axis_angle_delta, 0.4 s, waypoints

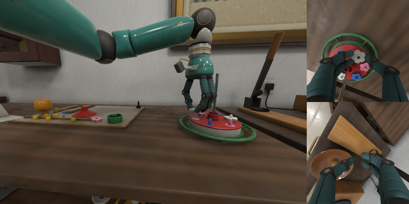R 694 -243 160, 25 31 -92, 37 85 39, 15, tips 0 -17 145, 12 16 147, -12 16 147. L 515 98 75, 0 -1 -100, 59 80 0, 26, tips 0 25 146, 12 -18 147, -12 -17 147. Base. Head 31 10. Camera 172 48 144, 84 51 -17, 52 -85 0

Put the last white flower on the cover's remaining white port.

right position: 0.0 0.0 0.0; gripper: 1.5; thumb: 0.0 0.0 0.0; index: 0.0 0.0 0.0; middle: 0.0 0.0 0.0
left position: 0.0 -0.4 -0.4; rotation: -0.27 -0.96 -0.02 1.0; gripper: 1.1; thumb: 0.0 -0.4 -0.1; index: 0.0 0.3 -0.1; middle: 0.0 0.3 -0.1
base: 0.0 0.0 0.0
head: -0.1 0.0
